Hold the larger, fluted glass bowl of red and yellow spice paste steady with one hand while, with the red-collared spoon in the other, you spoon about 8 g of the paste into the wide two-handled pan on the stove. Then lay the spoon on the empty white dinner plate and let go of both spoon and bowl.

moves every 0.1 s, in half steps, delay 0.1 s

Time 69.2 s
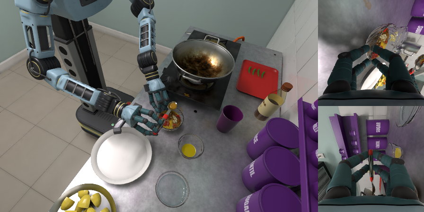C552 R506633330589500454501600502004t518490631i519510630m481511630r481490631e390624392 L512656368532569435542428445001t519507631i519490631m481492630r481510631e485595477

R530392501499474498500
R536394510500474500500
R544402520500474500500e516460436
R552416536500476500500
R557432549500476500500
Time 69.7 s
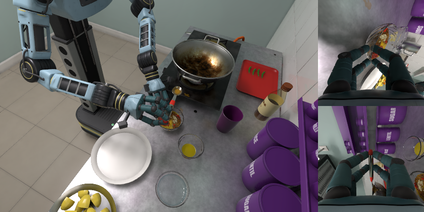C552 R513613331595500470500600502004t518490631i519510630m481511630r481490631e391618382 L512656368532569435542428445001t519507631i519490631m481492630r481510631e485595477

R565450565500478500500
R570464578499480498500
R574474589499482498500
R577480595498482501500
R577482595496484500500
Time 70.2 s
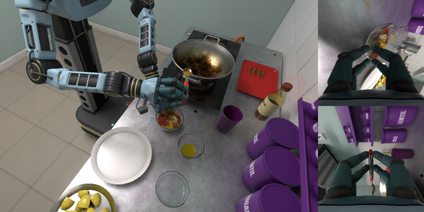C552 R526603343599500484501600502004t518490631i519510630m481511630r481490631e401617379 L512656368532569435542428445001t519507631i519490631m481492630r481510631e485595477

R573482592492484501500
R567484586485484501500
R560484580477486502500
R550484569468488501500
R537486559464490501500
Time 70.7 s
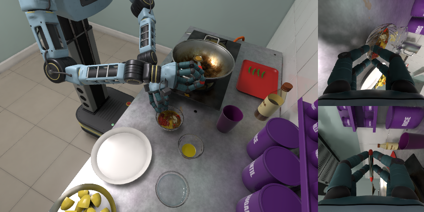C552 R541600361600500495500600494004t518490631i519510630m481511630r481490631e414618383 L512656368532569435542428445001t519507631i519490631m481492630r481510631e485595477

R525486548458494501500
R515488539456496502500
R508486533453498501500 Li500513495r500485493
R503488531453498501500
R501490530453498501500
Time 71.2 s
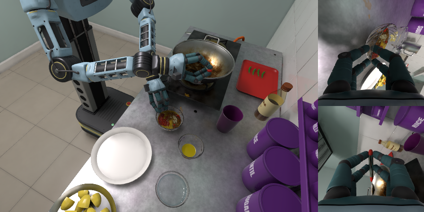C552 R547598371600500500500594466004t518490631i519510630m481511630r481490631e418616383 L512656368532569435542428445001t519507631i519490631m481492630r481510631e485595477

R499494530453498501500
R499496530453500501500
R499496532455500500500
R499498532461500500500
R498500529468500499500
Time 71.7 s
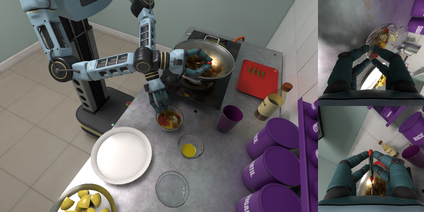C552 R547597376600500500500578437004t518490631i519510630m481511630r481490631e418616383 L512656368532569435542428445001t519507631i519490631m481492630r481510631e485595477

R498500522476500498500
R497498516483500500500
R498498511
R498498507
hold
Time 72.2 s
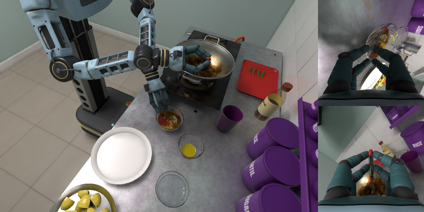C552 R547597380600500500500566425004t518490631i519510630m481511630r481490631e418617384 L512656368532569435542428445001t519507631i519490631m481492630r481510631e485595477

hold
hold
Rt501517492
R499498503498500501500
R498498505
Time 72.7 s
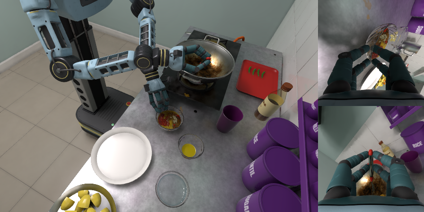C552 R547597380600500500500566425004t518490631i519510630m481511630r481490631e418617384 L512656368532569435542428445001t519507631i519490631m481492630r481510631e485595477

hold
hold
hold
hold
hold
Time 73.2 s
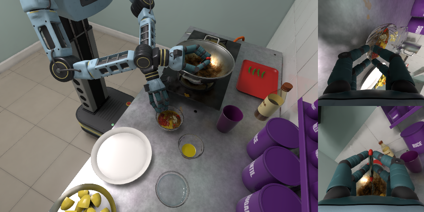C552 R547597380600500500500565424004t519490631i519510630m481511630r481490631e418617384 L512656368532569435542428445001t519507631i519490631m481492630r481510631e485595477

hold
hold
hold
hold
hold
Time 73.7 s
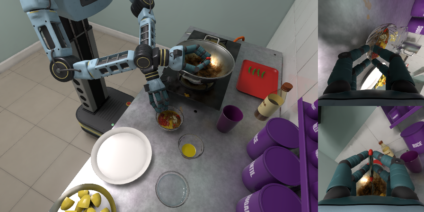C552 R547597380600500500500565424004t519490631i519510630m481511630r481490631e418617384 L512656368532569435542428445001t519507631i519490631m481492630r481510631e485595477

hold
hold
hold
hold
hold
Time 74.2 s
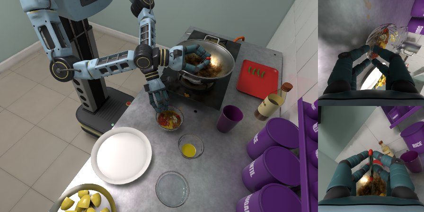C552 R547597380600500500500565424004t519490631i519510630m481511630r481490631e418617384 L512656368532569435542428445001t519507631i519490631m481492630r481510631e485595477

hold
hold
hold
hold
hold
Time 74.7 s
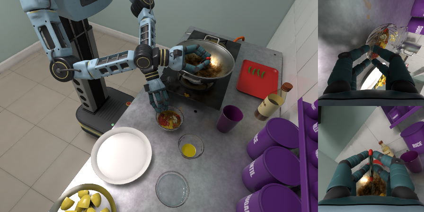C552 R547597380600500500500565424004t519490631i519510630m481511630r481490631e418617384 L512656368532569435542428445001t519507631i519490631m481492630r481510631e485595477

hold
hold
hold
hold
hold
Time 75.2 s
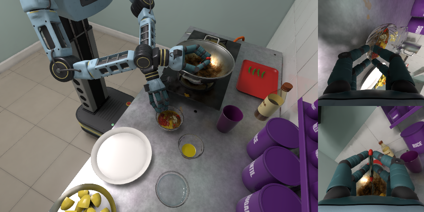C552 R547597380600500500500565424004t519490631i519510630m481511630r481490631e418617384 L512656368532569435542428445001t519507631i519490631m481492630r481510631e485595477

hold
hold
hold
hold
hold
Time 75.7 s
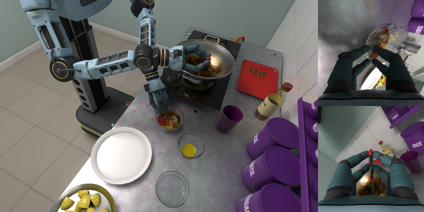C552 R547597380600500500500565424004t519490631i519510630m481511630r481490631e418617384 L512656368532569435542428445001t519507631i519490631m481492630r481510631e485595477

hold
hold
hold
hold
hold
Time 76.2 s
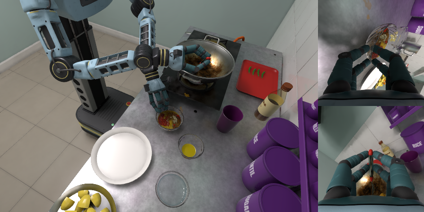C552 R547597380600500500500565424004t519490631i519510630m481511630r481490631e418617384 L512656368532569435542428445001t519507631i519490631m481492630r481510631e485595477

hold
hold
hold
hold
hold
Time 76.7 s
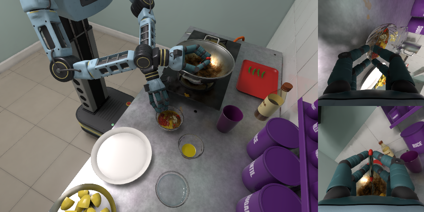C552 R547597380600500500500565424004t519490631i519510630m481511630r481490631e418617384 L512656368532569435542428445001t519507631i519490631m481492630r481510631e485595477

hold
hold
hold
hold
hold
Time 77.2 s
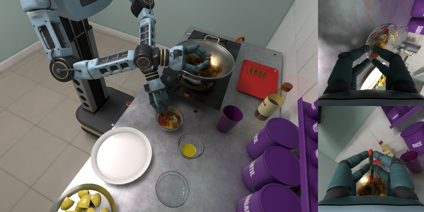C552 R547597380600500500500565424004t519490631i519510630m481511630r481490631e418617384 L512656368532569435542428445001t519507631i519490631m481492630r481510631e485595477

hold
hold
hold
hold
hold
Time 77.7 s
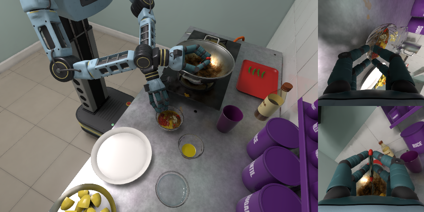C552 R547597380600500500500565424004t519490631i519510630m481511630r481490631e418617384 L512656368532569435542428445001t519507631i519490631m481492630r481510631e485595477

hold
hold
hold
hold
hold
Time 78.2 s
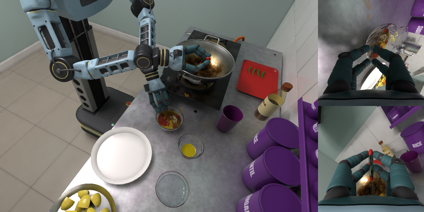C552 R547597380600500500500565424004t519490631i519510630m481511630r481490631e418617384 L512656368532569435542428445001t519507631i519490631m481492630r481510631e485595477

hold
hold
hold
hold
hold
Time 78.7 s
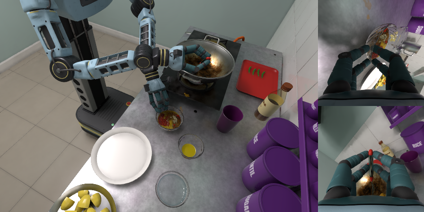C552 R547597380600500500500565424004t519490631i519510630m481511630r481490631e418617384 L512656368532569435542428445001t519507631i519490631m481492630r481510631e485595477

hold
hold
hold
hold
hold
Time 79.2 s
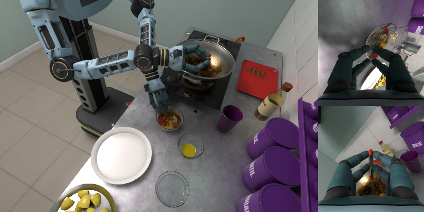C552 R547597380600500500500565424004t519490631i519510630m481511630r481490631e418617384 L512656368532569435542428445001t519507631i519490631m481492630r481510631e485595477

hold
hold
hold
hold
hold
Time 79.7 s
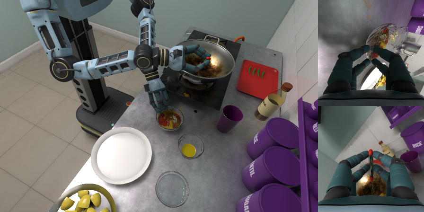C552 R547597380600500500500565424004t519490631i519510630m481511630r481490631e418617384 L512656368532569435542428445001t519507631i519490631m481492630r481510631e485595477

hold
hold
hold
hold
hold
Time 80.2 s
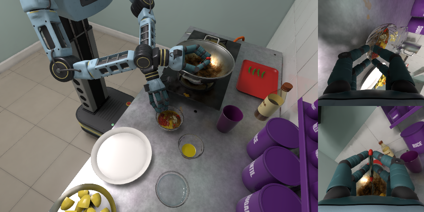C552 R547597380600500500500565424004t519490631i519510630m481511630r481490631e418617384 L512656368532569435542428445001t519507631i519490631m481492630r481510631e485595477

hold
hold
hold
hold
hold
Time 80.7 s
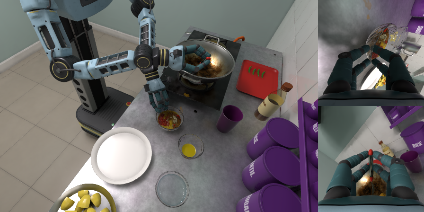C552 R547597380600500500500565424004t519490631i519510630m481511630r481490631e418617384 L512656368532569435542428445001t519507631i519490631m481492630r481510631e485595477

hold
hold
hold
hold
hold
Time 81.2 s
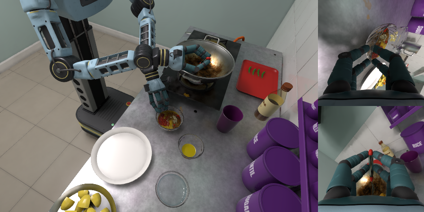C552 R547597380600500500500565424004t519490631i519510630m481511630r481490631e418617384 L512656368532569435542428445001t519507631i519490631m481492630r481510631e485595477

hold
hold
hold
hold
hold
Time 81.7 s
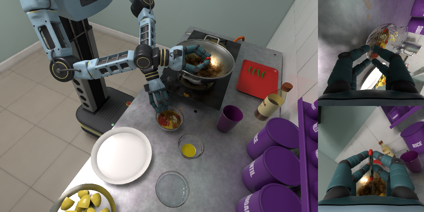C552 R547597380600500500500565424004t519490631i519510630m481511630r481490631e418617384 L512656368532569435542428445001t519507631i519490631m481492630r481510631e485595477

hold
hold
hold
hold
hold
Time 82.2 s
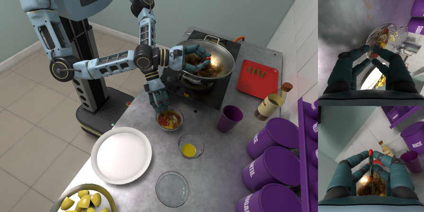C552 R547597380600500500500565424004t519490631i519510630m481511630r481490631e418617384 L512656368532569435542428445001t519507631i519490631m481492630r481510631e485595477

hold
hold
hold
hold
hold
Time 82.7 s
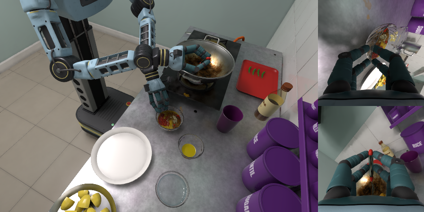C552 R547597380600500500500565424004t519490631i519510630m481511630r481490631e418617384 L512656368532569435542428445001t519507631i519490631m481492630r481510631e485595477

hold
hold
hold
hold
hold
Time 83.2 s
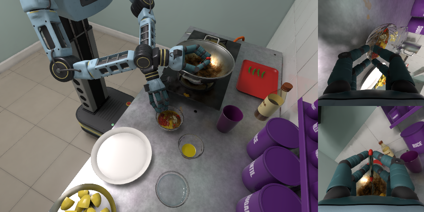C552 R547597380600500500500565424004t519490631i519510630m481511630r481490631e418617384 L512656368532569435542428445001t519507631i519490631m481492630r481510631e485595477

hold
hold
hold
Lt500492497i500514494
hold
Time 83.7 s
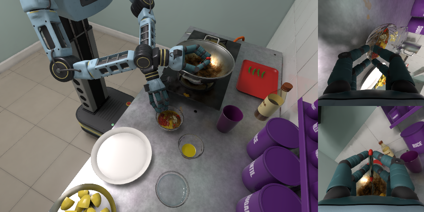C552 R547597380600500500500565424004t519490631i519510630m481511630r481490631e418617384 L512656368532569435542428445001t519507631i519490631m481492630r481510631e485595477

hold
hold
Rt499517491i501474485m501472482r501526484
hold
hold
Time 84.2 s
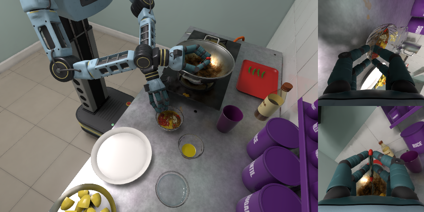C552 R547597380600500500500565424004t519490631i519510630m481511630r481490631e418617384 L512656368532569435542428445001t518508631i519491631m481492630r481510631e485595477

hold
hold
hold
hold
hold
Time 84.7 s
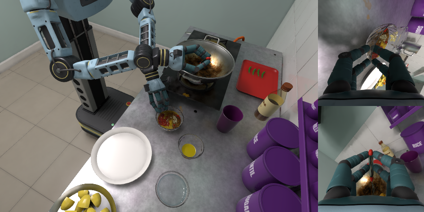C552 R547597380600500500500565424004t518490630i519510630m481511630r481490631e418617384 L512656368532569435542428445001t518508631i519491631m481492630r481510631e485595477

hold
hold
hold
hold
hold
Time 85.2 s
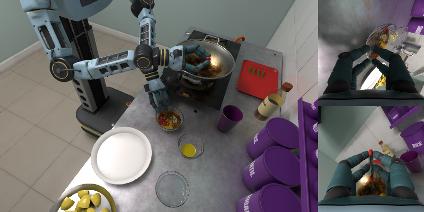C552 R547597380600500500500565424004t518490630i519510630m481511630r481490631e418617384 L512656368532569435542428445001t518508631i519491631m481492630r481510631e485595477

hold
hold
hold
hold
hold
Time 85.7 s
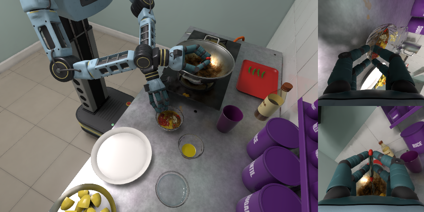C552 R547597380600500500500565424004t518490630i519510630m481511630r481490631e418617384 L512656368532569435542428445001t518508631i519491631m481492630r481510631e485595477

Lt500491496i500513494r500486494
hold
hold
hold
hold
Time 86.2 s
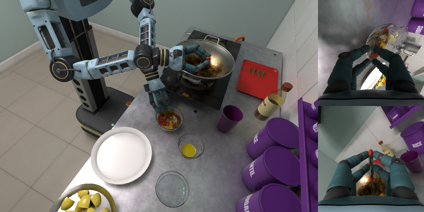C552 R547597380600500500500565424004t518490630i519510630m481511630r481490631e418617384 L512656368532569435542428445001t518507631i519491631m481493630r481510631e485595477

hold
hold
hold
hold
hold
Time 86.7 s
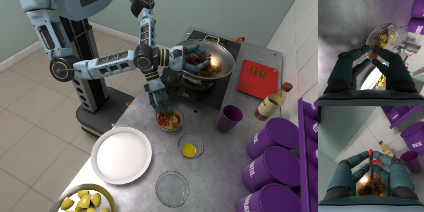C552 R547597380600500500500565424004t518490630i519510630m481511630r481490631e418617384 L512656368532569435542428445001t518507631i519491631m481493630r481510631e485595477

hold
hold
hold
hold
hold
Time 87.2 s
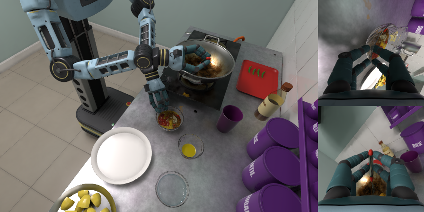C552 R547597380600500500500565424004t518490630i519510630m481511630r481490631e418617384 L512656368532569435542428445001t518507631i519491631m481493630r481510631e485595477

hold
hold
hold
hold
hold
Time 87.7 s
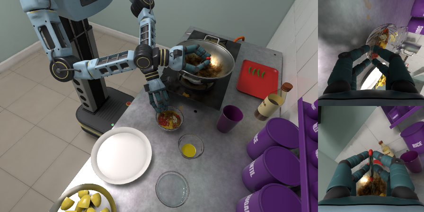C552 R547597380600500500500565424004t518490630i519510630m481511630r481490631e418617384 L512656368532569435542428445001t518507631i519491631m481493630r481510631e485595477

hold
hold
hold
hold
hold
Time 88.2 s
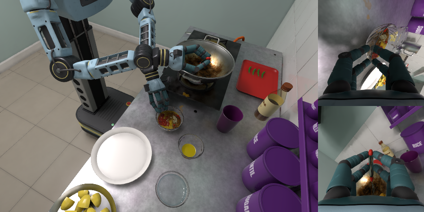C552 R547597380600500500500565424004t518490630i519510630m481511630r481490631e418617384 L512656368532569435542428445001t518507631i519491631m481493630r481510631e485595477

hold
hold
hold
hold
hold
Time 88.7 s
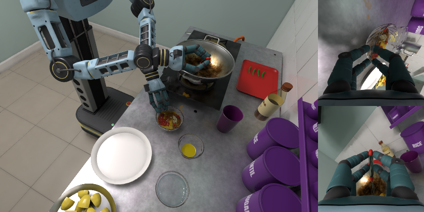C552 R547597380600500500500565424004t518490630i519510630m481511630r481490631e418617384 L512656368532569435542428445001t518507631i519491631m481493630r481510631e485595477

hold
hold
Rt500516492m500471482r500526485
hold
hold
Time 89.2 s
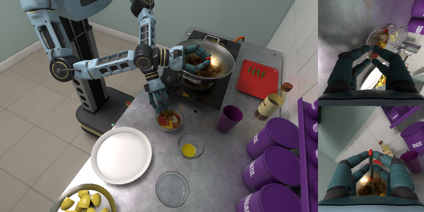C552 R547597380600500500500565424004t518490630i519510630m481511630r481490631e418617384 L512656368532569435542428445001t518507631i519491631m481493630r481510631e485595477

hold
hold
hold
hold
hold
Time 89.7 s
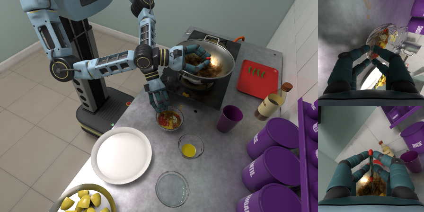C552 R547597380600500500500565424004t518490630i519510630m481511630r481490631e418617384 L512656368532569435542428445001t518507631i519491631m481493630r481510631e485595477

hold
hold
hold
hold
hold
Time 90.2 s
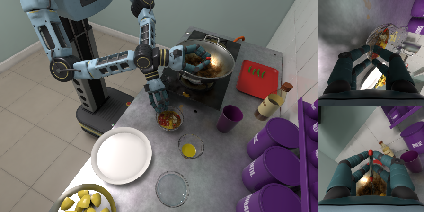C552 R547597380600500500500565424004t518490630i519510630m481511630r481490631e418617384 L512656368532569435542428445001t518507631i519491631m481493630r481510631e485595477

hold
hold
hold
hold
hold
